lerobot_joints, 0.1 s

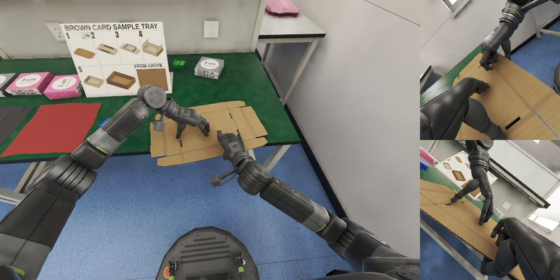R joints 20 33 -45 125 -17 -57 52, 479 -95 7, 50 11 -86, 84 19 51, 20, tips 16 22 107, 17 71 108, 6 44 74, -10 40 66, -21 39 60. L joints 64 20 -54 78 79 -75 -45, 537 16 19, 0 -2 -100, -4 100 -2, 96, tips 15 13 123, 21 -106 124, 4 -106 125, -13 -107 122, -28 -104 102. Torso joints 187. Base. Head -6 46. Camera 149 -9 529, 57 -7 -82, -10 -99 2
{"right_j1.pos": 19.8, "right_j2.pos": 32.8, "right_j3.pos": -44.6, "right_j4.pos": 125.2, "right_j5.pos": -17.1, "right_j6.pos": -56.9, "right_j7.pos": 51.7, "right_grip.pos": 21, "right_thumb_x.pos": 16.2, "right_thumb_y.pos": 21.9, "right_thumb_z.pos": 106.5, "right_index_x.pos": 17.2, "right_index_y.pos": 70.9, "right_index_z.pos": 107.9, "right_middle_x.pos": 6.2, "right_middle_y.pos": 43.6, "right_middle_z.pos": 74.2, "right_ring_x.pos": -9.9, "right_ring_y.pos": 40.1, "right_ring_z.pos": 66.4, "right_little_x.pos": -20.8, "right_little_y.pos": 39.1, "right_little_z.pos": 59.5, "left_j1.pos": 64.2, "left_j2.pos": 19.8, "left_j3.pos": -53.5, "left_j4.pos": 78.0, "left_j5.pos": 79.3, "left_j6.pos": -74.7, "left_j7.pos": -45.2, "left_grip.pos": 100, "left_thumb_x.pos": 14.9, "left_thumb_y.pos": 12.7, "left_thumb_z.pos": 122.8, "left_index_x.pos": 21.1, "left_index_y.pos": -105.9, "left_index_z.pos": 124.1, "left_middle_x.pos": 4.0, "left_middle_y.pos": -106.2, "left_middle_z.pos": 124.8, "left_ring_x.pos": -12.6, "left_ring_y.pos": -106.8, "left_ring_z.pos": 121.6, "left_little_x.pos": -28.1, "left_little_y.pos": -104.4, "left_little_z.pos": 102.2, "t1.pos": 187.1, "forward.pos": 0.0, "left.pos": 0.0, "turn_left.pos": 0.0, "pan.pos": -5.8, "tilt.pos": 45.9}

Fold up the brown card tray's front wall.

{"right_j1.pos": 20.0, "right_j2.pos": 32.3, "right_j3.pos": -45.0, "right_j4.pos": 125.2, "right_j5.pos": -17.2, "right_j6.pos": -57.2, "right_j7.pos": 51.2, "right_grip.pos": 20, "right_thumb_x.pos": 16.4, "right_thumb_y.pos": 22.4, "right_thumb_z.pos": 106.1, "right_index_x.pos": 17.2, "right_index_y.pos": 71.0, "right_index_z.pos": 107.9, "right_middle_x.pos": 6.2, "right_middle_y.pos": 43.5, "right_middle_z.pos": 74.7, "right_ring_x.pos": -9.8, "right_ring_y.pos": 40.2, "right_ring_z.pos": 66.8, "right_little_x.pos": -20.3, "right_little_y.pos": 39.1, "right_little_z.pos": 59.7, "left_j1.pos": 64.0, "left_j2.pos": 19.7, "left_j3.pos": -53.7, "left_j4.pos": 77.8, "left_j5.pos": 79.2, "left_j6.pos": -74.5, "left_j7.pos": -45.4, "left_grip.pos": 100, "left_thumb_x.pos": 14.9, "left_thumb_y.pos": 12.3, "left_thumb_z.pos": 123.3, "left_index_x.pos": 21.1, "left_index_y.pos": -105.7, "left_index_z.pos": 124.2, "left_middle_x.pos": 4.0, "left_middle_y.pos": -106.3, "left_middle_z.pos": 125.8, "left_ring_x.pos": -12.5, "left_ring_y.pos": -106.9, "left_ring_z.pos": 121.5, "left_little_x.pos": -28.1, "left_little_y.pos": -104.4, "left_little_z.pos": 102.2, "t1.pos": 187.0, "forward.pos": 0.0, "left.pos": 0.0, "turn_left.pos": 0.0, "pan.pos": -5.9, "tilt.pos": 45.9}
